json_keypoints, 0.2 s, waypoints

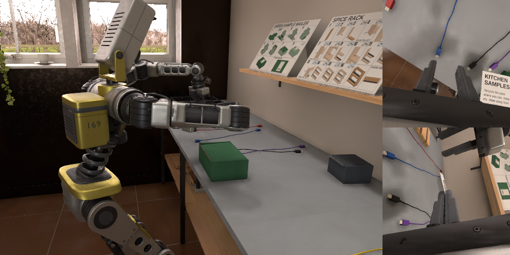R 449 -18 181, 92 36 -16, 17 0 98, 0. L 549 107 181, 14 0 -99, -1 -100 0, 35. Base. Camera -375 -1012 511, 59 76 -28, 79 -61 1
{"right": {"points": [339.2, -61.3, 200.6, 447.5, -17.6, 171.4, 451.0, -17.7, 191.2]}, "left": {"points": [531.9, 106.8, 299.8, 548.9, 79.5, 181.0, 549.4, 134.7, 181.2]}, "base": [0.0, 0.0, 0.000]}

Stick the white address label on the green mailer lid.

{"right": {"points": [339.2, -61.7, 200.5, 447.5, -17.9, 171.4, 451.0, -18.0, 191.1]}, "left": {"points": [531.6, 106.5, 299.7, 548.9, 79.4, 180.9, 549.4, 134.6, 181.2]}, "base": [-0.1, 0.0, 0.000]}
